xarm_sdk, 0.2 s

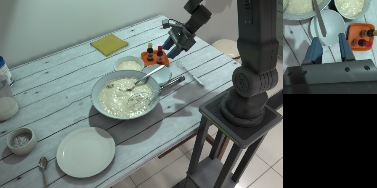R 362 -1 933, 31 50 -81, 95 -22 23, 38. Camera -240 541 1506, 58 -39 -71, -57 -82 -1
arm.set_servo_cartesian([362.4, -0.7, 932.8, 164.4, -33.0, 85.8])
arm.set_gripper_position(340)

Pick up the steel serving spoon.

arm.set_servo_cartesian([357.5, 15.9, 908.3, 166.3, -28.6, 90.9])
